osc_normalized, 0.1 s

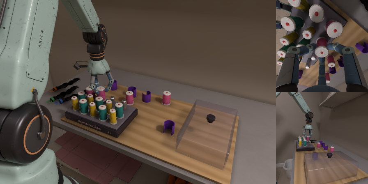R 449 67 127, 0 0 -100, 99 -14 0, 32, tips 0 -25 145, 21 12 145, -20 12 145. Base. Camera -234 -344 578, 81 27 -51, 32 -95 0

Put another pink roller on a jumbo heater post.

[0.001, 0.002, -0.024, 0.000, 0.000, 0.000, 0.75, 0.000, -0.012, 0.004, 0.013, 0.006, 0.006, -0.013, 0.006, 0.006, 0.000, 0.000, 0.000]
